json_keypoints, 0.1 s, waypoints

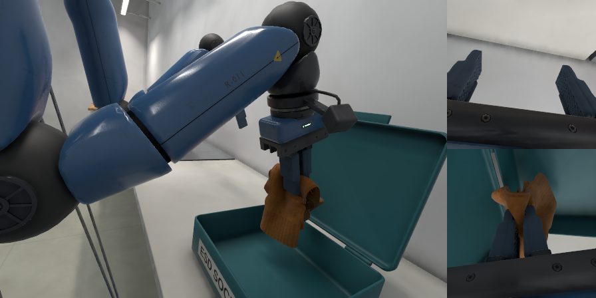R 471 -125 164, 33 7 -94, -92 -17 -34, 12. L 483 248 221, 45 10 -89, -21 98 1, 94. Base. Camera 238 -407 286, 31 92 -23, 95 -29 13
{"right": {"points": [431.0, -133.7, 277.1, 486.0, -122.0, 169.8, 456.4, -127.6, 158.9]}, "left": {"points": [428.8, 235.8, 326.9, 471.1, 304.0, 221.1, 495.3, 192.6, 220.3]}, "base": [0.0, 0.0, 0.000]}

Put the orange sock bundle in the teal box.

{"right": {"points": [433.9, -144.5, 239.4, 485.9, -133.6, 130.9, 460.4, -138.3, 121.7]}, "left": {"points": [429.5, 235.7, 326.7, 471.0, 303.9, 220.5, 495.3, 192.5, 219.7]}, "base": [-0.1, 0.4, -0.001]}
